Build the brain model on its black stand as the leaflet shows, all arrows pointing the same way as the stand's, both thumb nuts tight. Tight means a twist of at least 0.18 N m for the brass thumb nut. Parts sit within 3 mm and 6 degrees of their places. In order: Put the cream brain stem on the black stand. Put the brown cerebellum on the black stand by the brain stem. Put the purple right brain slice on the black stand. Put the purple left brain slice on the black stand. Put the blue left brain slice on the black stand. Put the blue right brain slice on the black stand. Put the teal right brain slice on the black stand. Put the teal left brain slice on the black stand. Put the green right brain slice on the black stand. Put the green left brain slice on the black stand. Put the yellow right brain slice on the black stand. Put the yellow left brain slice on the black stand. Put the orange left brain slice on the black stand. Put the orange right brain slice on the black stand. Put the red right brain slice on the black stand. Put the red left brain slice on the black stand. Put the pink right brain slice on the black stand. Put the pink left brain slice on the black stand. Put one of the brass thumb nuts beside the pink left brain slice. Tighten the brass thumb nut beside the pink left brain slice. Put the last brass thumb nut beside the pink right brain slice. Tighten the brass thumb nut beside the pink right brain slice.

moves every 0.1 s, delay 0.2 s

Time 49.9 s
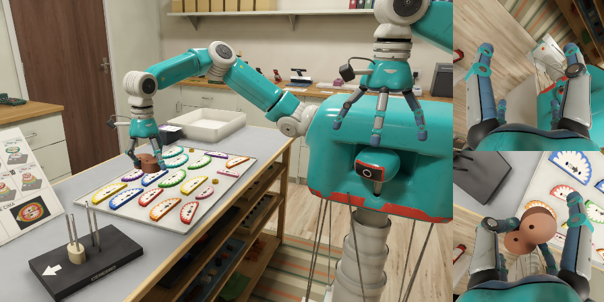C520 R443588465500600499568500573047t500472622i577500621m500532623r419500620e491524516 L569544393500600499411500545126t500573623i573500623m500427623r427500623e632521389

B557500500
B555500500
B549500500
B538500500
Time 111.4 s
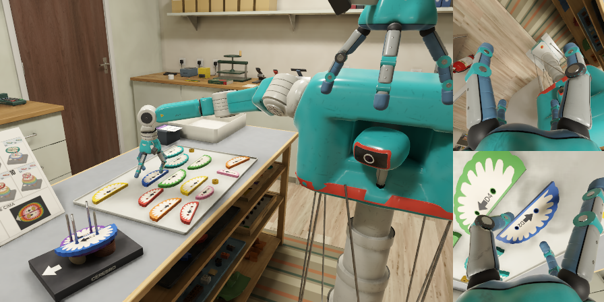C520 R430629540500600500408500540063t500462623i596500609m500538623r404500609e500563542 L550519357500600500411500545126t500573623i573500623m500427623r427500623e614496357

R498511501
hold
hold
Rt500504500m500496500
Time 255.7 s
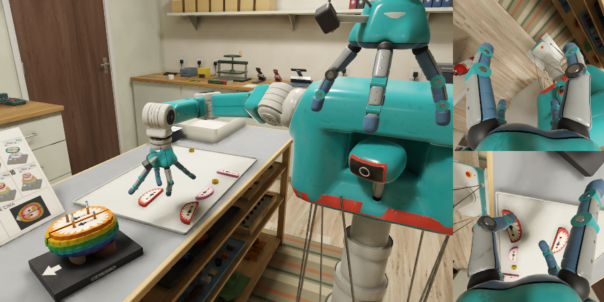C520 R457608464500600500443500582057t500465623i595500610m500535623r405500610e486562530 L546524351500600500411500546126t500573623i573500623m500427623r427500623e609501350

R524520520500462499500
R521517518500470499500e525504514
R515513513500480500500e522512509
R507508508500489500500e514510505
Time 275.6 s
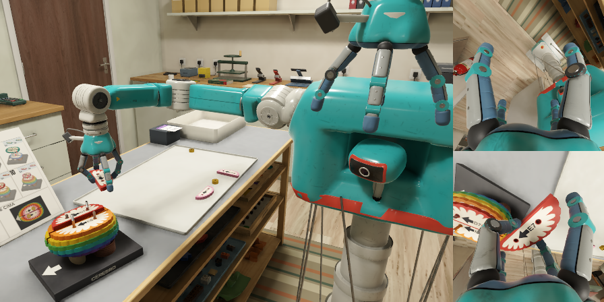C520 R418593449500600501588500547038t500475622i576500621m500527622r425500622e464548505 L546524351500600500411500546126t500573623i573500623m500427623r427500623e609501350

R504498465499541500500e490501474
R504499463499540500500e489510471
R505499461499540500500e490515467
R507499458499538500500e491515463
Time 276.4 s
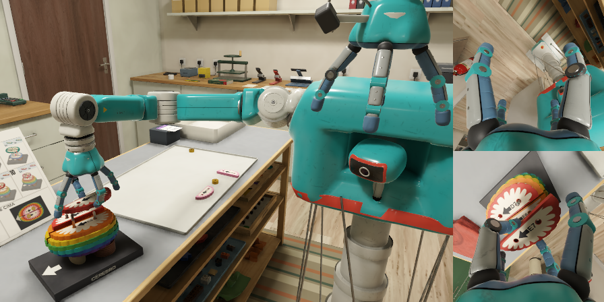C520 R422592415500600501580500441038t500475622i576500621m500527622r425500622e455553480 L546524350500600500411500546126t500573623i573500623m500427623r427500623e609501350

R500500498
hold
hold
hold
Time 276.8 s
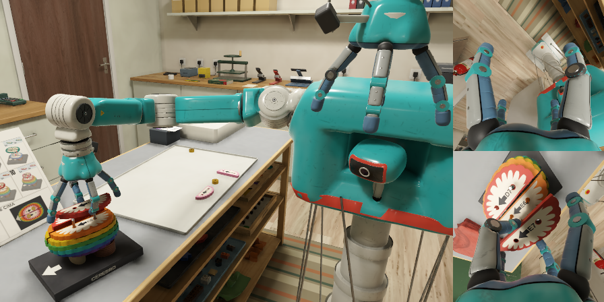C520 R423592410500600500574500432038t500475622i576500621m500527622r425500622e454554475 L546524351500600500411500546126t500573623i573500623m500427623r427500623e609501350

hold
hold
R492501507500501500500
R486503513500502500500
R487505511
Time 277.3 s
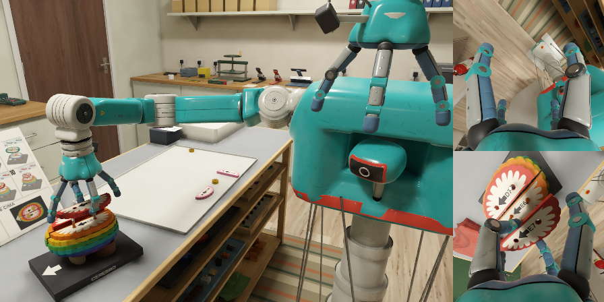C520 R423592410500600500574500433038t500475622i576500621m500527622r425500622e454554475 L546524351500600500411500546126t500573623i573500623m500427623r427500623e609501350

R493508506
R497509503
R499509502
R499509501
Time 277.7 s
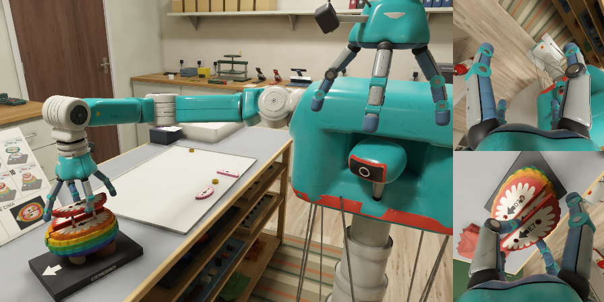C520 R419594414500600500573500431038t500475622i576500621m500527622r425500622e454554476 L546524351500600500411500546126t500573623i573500623m500427623r427500623e609501350

R499509501
R499509501
R499509501
hold
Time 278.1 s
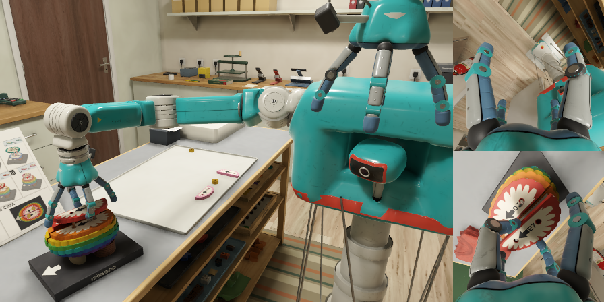C520 R419598414500600500573500431038t500476622i576500621m500527622r425500622e455555477 L546524351500600500411500546126t500573623i573500623m500427623r427500623e609501350

R499502501
hold
hold
R499501501
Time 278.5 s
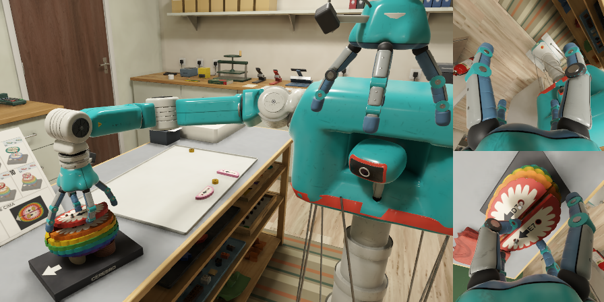C520 R419600414500600500573500431038t500476622i576500621m500527622r425500622e455556477 L546524350500600500411500546126t500573623i573500623m500427623r427500623e609501350

R499502501t500525486m500462476
Rt500509497m500485495
Rt500499500m500501500
Rt500498500m500502500
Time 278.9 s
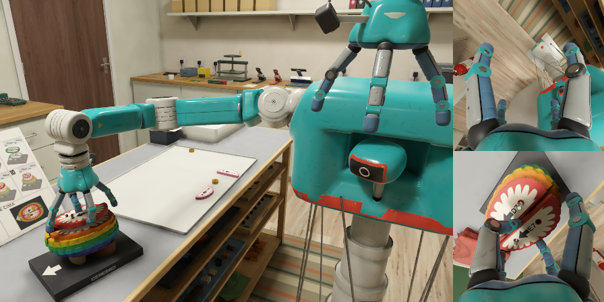C520 R419601414500600500573500431038t500475622i576500621m500527622r425500622e455556477 L546524351500600500411500546126t500573623i573500623m500427623r427500623e609501350

Rt500497500m500503500
Rt500497500m500503500
Rt500494500i509500495m500505500r490500495
Ri514500492m500504500r488500494
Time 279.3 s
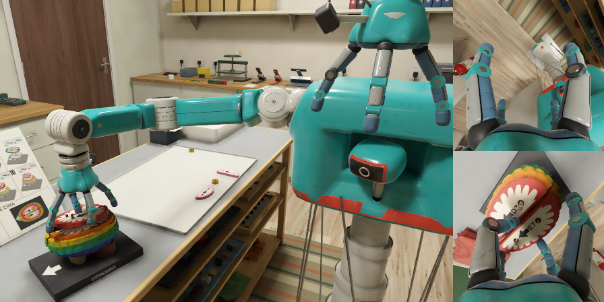C520 R419601414500600500573500431045t500472623i576500621m500530623r425500622e455556477 L546524351500600500411500546126t500573623i573500623m500427623r427500623e609501350

Rt500496500r488500493
Ri513500492r490500493
Ri509500493r493500495
Rr491500493
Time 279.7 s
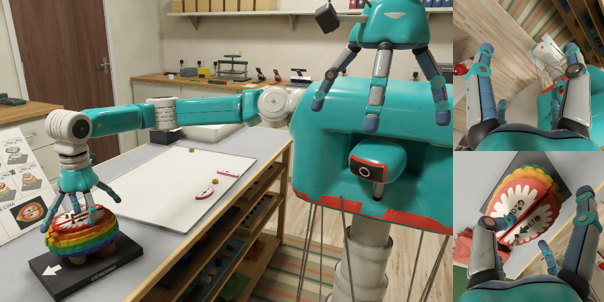C520 R419601414500600500573500431054t500467623i588500615m500534623r414500616e455556477 L546524351500600500411500546126t500573623i573500623m500427623r427500623e609501350

hold
Ri503500497
Ri503500497
R499498501
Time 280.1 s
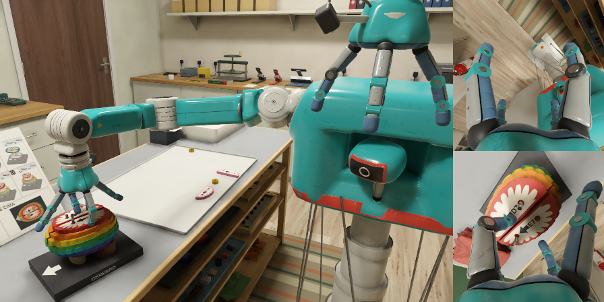C520 R419601414500600500573500431055t500466623i592500612m500534623r405500609e455556477 L546524351500600500411500546126t500573623i573500623m500427623r427500623e609501350

R499489501
R499479503t500503500i504500497m500497500
R500475514500499500500t500508498i503500497m500487497r501500500
R502476526500497500500t500502500i504500496m500497500r500500499
R502485533500495500500t500511497i502500498m500484495r501500500
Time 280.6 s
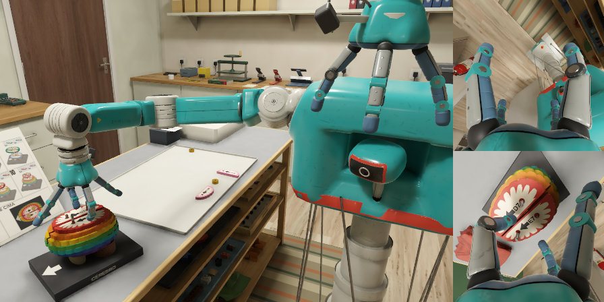C520 R418596414500600500573500431054t500467623i592500612m500534623r404500609e454554477 L546524350500600500411500546126t500573623i573500623m500427623r427500623e609501350

R502495534500493500500t500497501i503500497m500504501r498500499
R502500534500492499500t500497501r499500500
R502500531500493499500
R502500523500494500500i505500495e512464517
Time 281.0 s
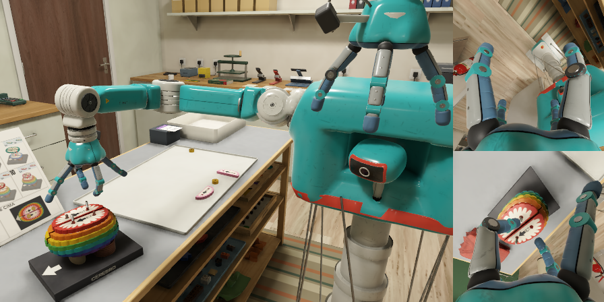C520 R420590427499600500577501436035t500475621i592500612m500523621r405500609e457545489 L546524351500600500411500546126t500573623i573500623m500427623r427500623e609501350

R502501516500495500500e510473511
R502502513500495499500e507488510
R502502514500495499500i503500497
R501501516500496500500i503500497r500500499
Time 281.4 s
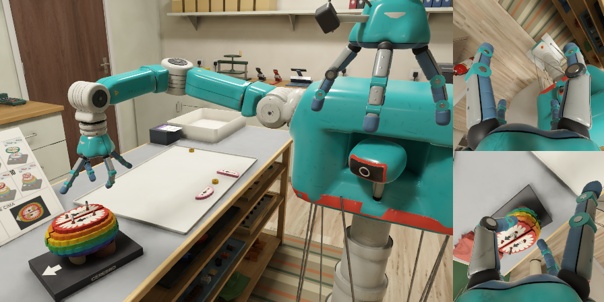C520 R422590438500600500583500444048t500469623i593500612m500531623r404500609e462532498 L546524351500600500411500546126t500573623i573500623m500427623r427500623e609501350

R500501517500496500500
R500502516500496500500e502521512
R503503522501493500500e506527518
R508506540500487499500r498500498e514537530
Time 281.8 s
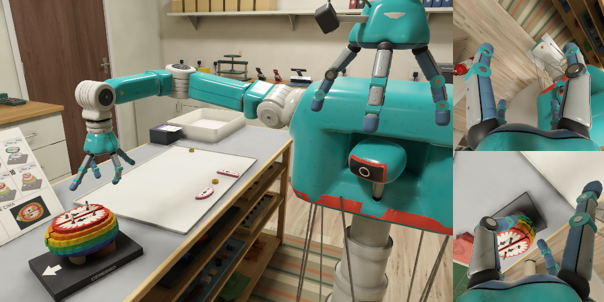C520 R423590444500600500586500449049t500469623i593500612m500531623r406500610e464538504 L546524351500600500411500546126t500573623i573500623m500427623r427500623e609501350

R512509557500481499500r498500498e524540540
R516511562500479500500r498500498e531533542
R519513559501477500500r498500498e536523542
R523515556501476499500r498500498
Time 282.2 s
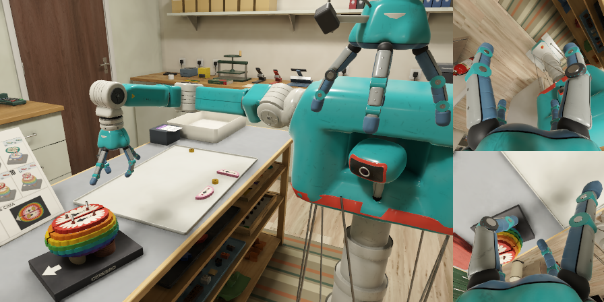C520 R427592460500600499594500466049t500469623i593500612m500531623r408500612e471554516 L546524351500600500411500546126t500573623i573500623m500427623r427500623e609501350

R526516555501476499500r498500498
R528516554500475499500
R530516553500474500500
R533516551500475500500r496500497
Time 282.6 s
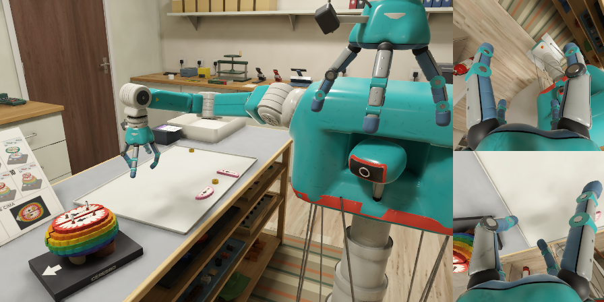C520 R438598484500600500600500500049t500469623i593500612m500531623r409500613e488563532 L546524351500600500411500546126t500573623i573500623m500427623r427500623e609501350

R535515550500475499500
R537515548500475499500
R539514547500476499500r497500497e563506514
R541514545500477499500r497500497e565512507
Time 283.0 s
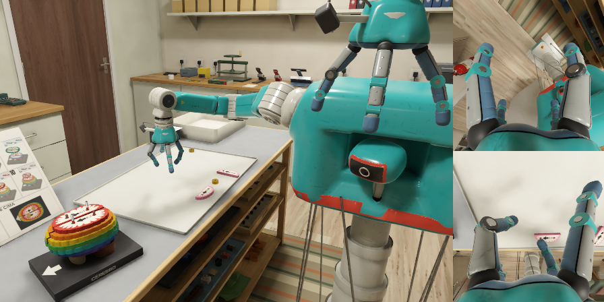C520 R454605506500600500593500537049t500469623i593500612m500531623r408500613e512566544 L546524351500600500411500546126t500573623i573500623m500427623r427500623e609501350

R543514544500477500500r497500497e566513500
R544514543500478500500r498500498e566511495
R545514542500480499500e563509490
R545513541501481499500e560511484
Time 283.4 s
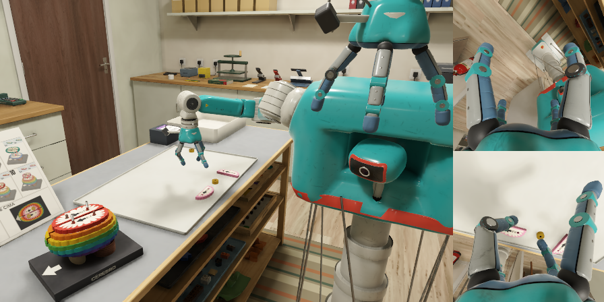C520 R473611524500600500575500567049t500469623i593500612m500531623r407500612e539571546 L546524351500600500411500546126t500573623i573500623m500427623r427500623e609501350

R544513540500483500500r498500498e555513479
R542512536500486500500r496500496e547511478
R535510530500489499500e537507481
R525507521500493499500e526502486
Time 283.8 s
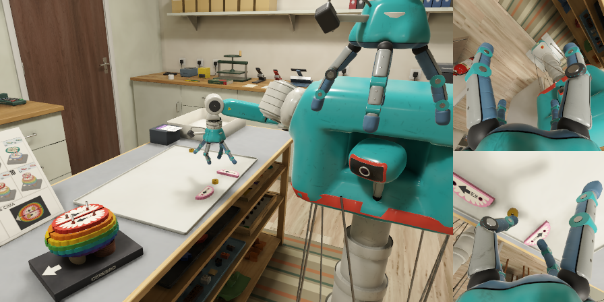C520 R493616541499600500553501585049t500469623i593500612m500531623r408500613e563576539 L546524351500600500411500546126t500573623i573500623m500427623r427500623e609501350

R514505513500496499500e518501490
R506503507
hold
hold
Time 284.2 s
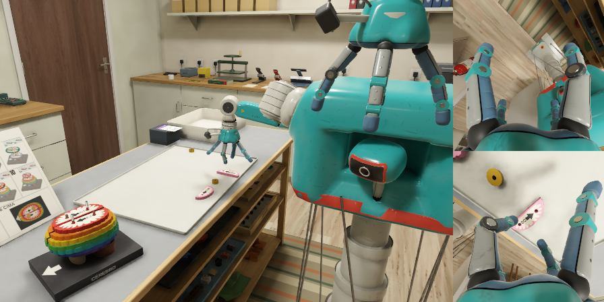C520 R506620550500600500543500590049t500469623i593500612m500531623r408500612e572579533 L546524351500600500411500546126t500573623i573500623m500427623r427500623e609501350

hold
hold
R499511500500502500500
R499521500500504500500
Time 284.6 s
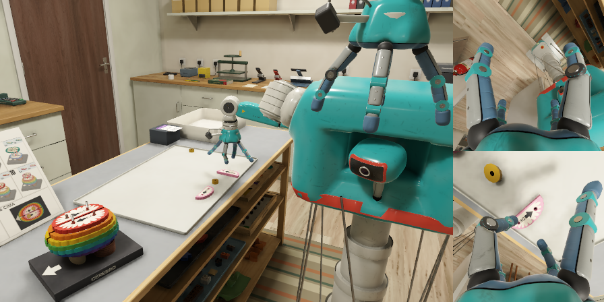C520 R506620550500600500543500590049t500469623i593500612m500531623r408500612e572579533 L546524351500600500411500546126t500573623i573500623m500427623r427500623e609501350

R498527500500505500500e506516488
R498527501501504500500e504521485
R499524501e503522484
R499518501e504514488
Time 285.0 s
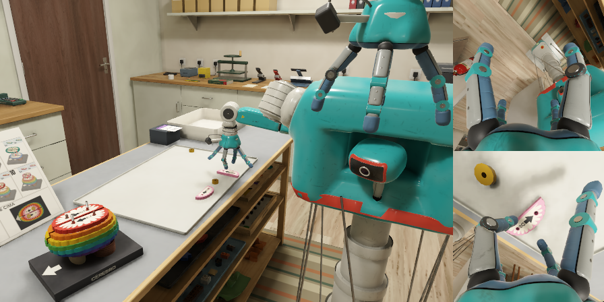C520 R506627550500600500547500588049t500469623i593500612m500531623r408500612e572583531 L546524351500600500411500546126t500573623i573500623m500427623r427500623e609501350

R500510501
R500505501500500500500
Rt500507501m500493501
Rt500505499i503500497m500491498
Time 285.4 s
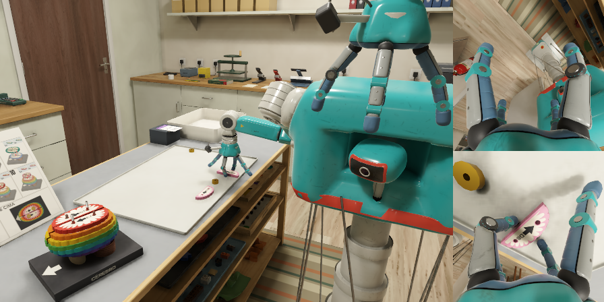C520 R506634550500600501548500587049t500469623i593500612m500531623r408500612e571589527 L546524350500600500411500546126t500573623i573500623m500427623r427500623e609501350

Rt500520492i501500499m500472487r498500498
Rt500533481i499500501m500458470r501500501
Rt500532480i497500503m500461469r503500502
Ri496500503m500463471r504500503
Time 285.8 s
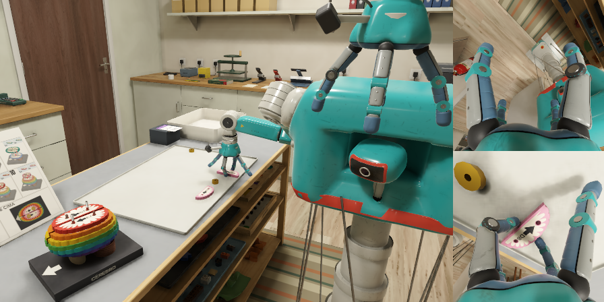C520 R506634550500600500548500587034t500474622i592500612m500522621r408500612e571589527 L546524350500600500411500546126t500573623i573500623m500427623r427500623e609501350

Ri495500503m500463472r504500503
Rt500529482i496500503r506500504
Ri495500503r505500503
R500496501i495500503r502500501
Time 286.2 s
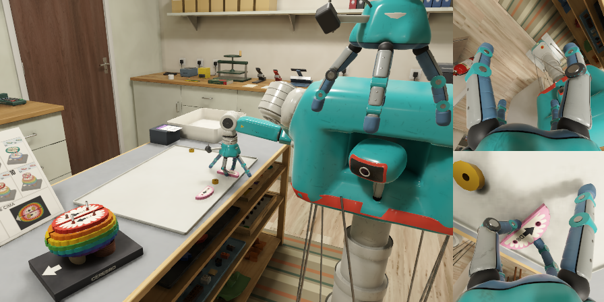C520 R506634550500600500549500587031t500476621i588500616m500520620r412500615e571589527 L546524351500600500411500546126t500573623i573500623m500427623r427500623e609501350

R499485501i497500502r502500501
R492473495500499500500i497500502m500462471r503500502
R480466484500497500500
R466469474500494500500e475495515
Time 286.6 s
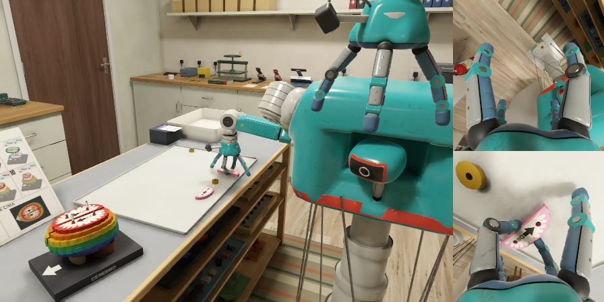C520 R506632550500600500549500587031t500477620i582500619m500521620r416500618e571588528 L546524351500600500411500546126t500573623i573500623m500427623r427500623e609501350

R456478466500491499500i500500499e463501515
R452485461500488499500e454504513
R451487459500487500500i500500499r499500499e453491517
R451487458499486500500i496500502m500462470e450485516
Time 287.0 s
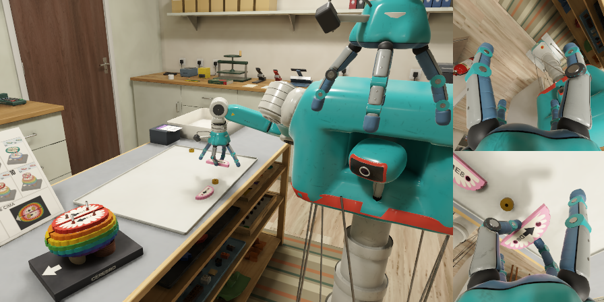C520 R493619540500600501541499591031t500477620i581500620m500521620r419500620e560586535 L546524351500600500411500546126t500573623i573500623m500427623r427500623e609501350

R452487458499485500500e446478513
R453487457499483500500i495500503r502500501e444479507
R454487456500483500500e442484499
R455487454500482500500e442478496
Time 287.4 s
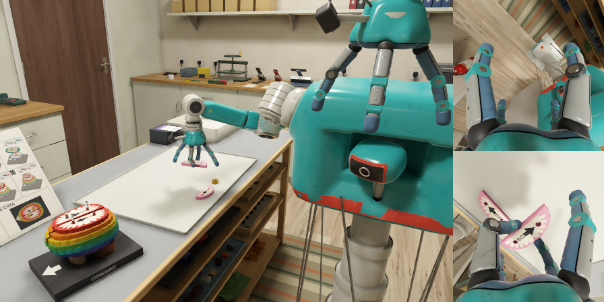C520 R471613523500600500521500598031t500477620i578500621m500521620r419500620e536581542 L546524351500600500411500546126t500573623i573500623m500427623r427500623e609501350

R457486453499482500500e443477490
R459486453499482500500
R460485451499481501500e447475479
R461485450500481501500e449468476
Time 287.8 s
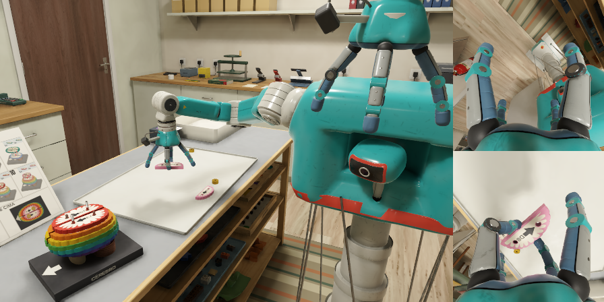C520 R451607504501600501494499600031t500477620i575500622m500521620r421500621e509572541 L546524351500600500411500546126t500573623i573500623m500427623r427500623e609501350

R463485448500482500500
R465486447499482500500e455481463
R467486447499482500500e460485459
R469487445499483500500
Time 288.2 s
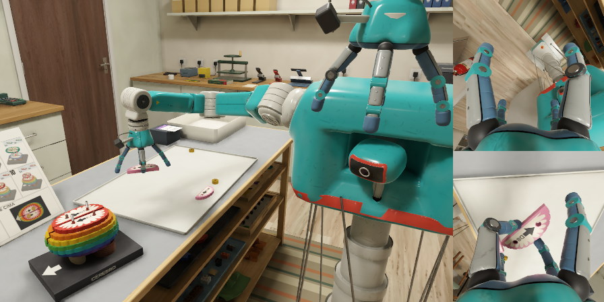C520 R434600483500600501467499594031t500477620i575500622m500521620r421500621e485560530 L546524351500600500411500546126t500573623i573500623m500427623r427500623e609501350

R471488443499484501500
R476492450500487501500
R482495461500491500500
R486498470499493500500
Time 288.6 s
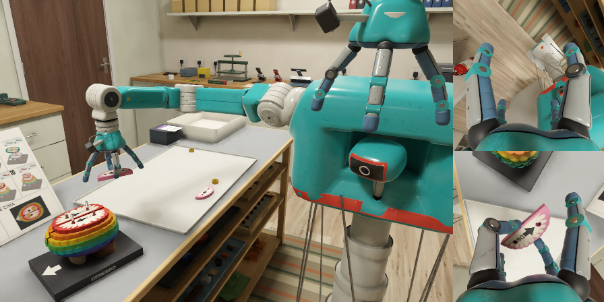C520 R420595459500600500443500582031t500477620i575500622m500521620r421500621e468551511 L546524351500600500411500546126t500573623i573500623m500427623r427500623e609501350

R487499473498494500500
R486499472499495500500
R486499470499495500500
R486499468499495500500
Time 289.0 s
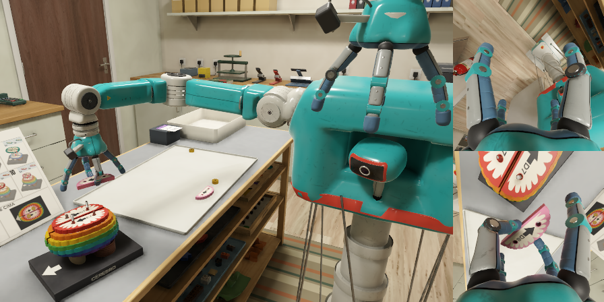C520 R413593444500600501434500575031t500477620i575500622m500521620r421500621e460543498 L546524351500600500411500546126t500573623i573500623m500427623r427500623e609501350

R488499470500495500500
R490500475500496501500
R493500483499497501500
R497500493
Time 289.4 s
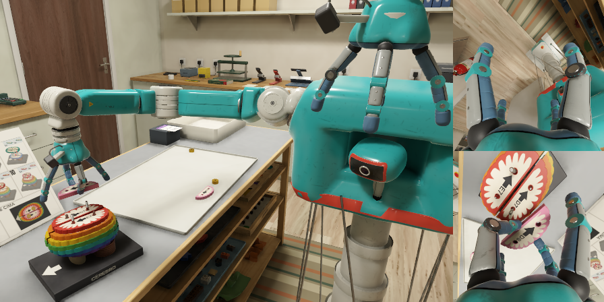C520 R407592430501600501428500570031t500477620i575500622m500521620r421500621e455550483 L546524351500600500411500546126t500573623i573500623m500427623r427500623e609501350

hold
R499500501
hold
hold
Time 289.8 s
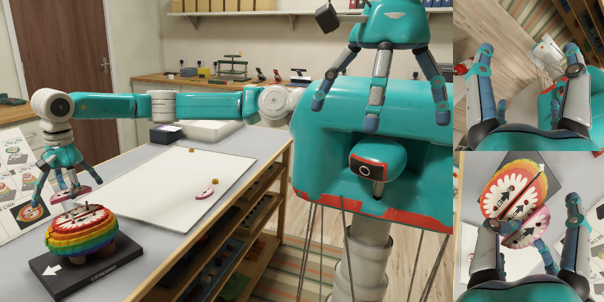C520 R406592426500600500426500568031t500477620i575500622m500521620r421500621e455551478 L546524351500600500411500546126t500573623i573500623m500427623r427500623e609501350

hold
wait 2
R506502495
R512505489500499500500
R511507491
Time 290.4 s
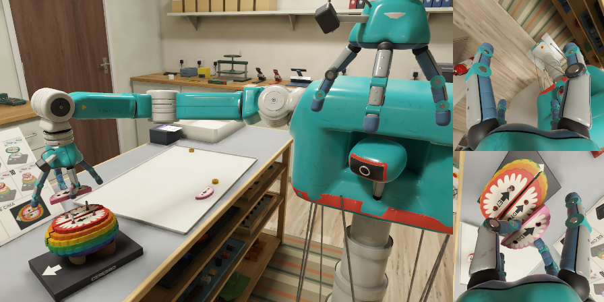C520 R406592426500600500426500568031t500477620i575500622m500521620r421500621e455551478 L546524351500600500411500546126t500573623i573500623m500427623r427500623e609501350

R506508495500499500500
R502509499
R500510500
R499510501
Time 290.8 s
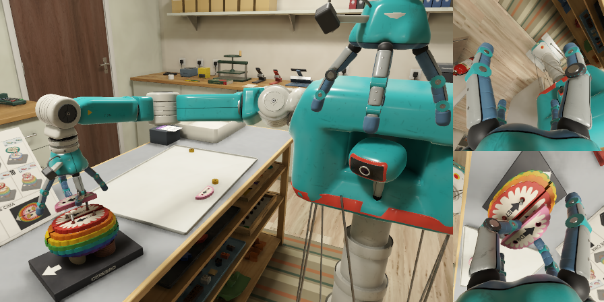C520 R410595422499600500425500567031t500477620i575500622m500521620r421500621e455553478 L546524351500600500411500546126t500573623i573500623m500427623r427500623e609501350

R498509501
R498509501
R499509501
R499506501
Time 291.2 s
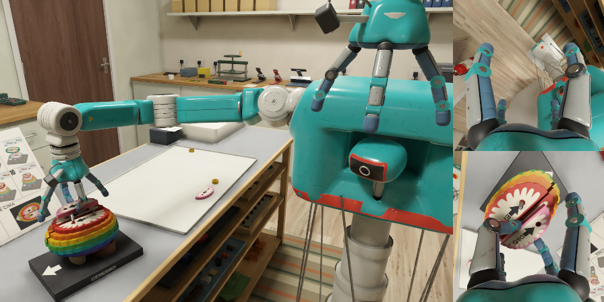C520 R410599422499600500425500567031t500477620i575500622m500521620r421500621e455555479 L546524351500600500411500546126t500573623i573500623m500427623r427500623e609501350

hold
hold
hold
R499501501
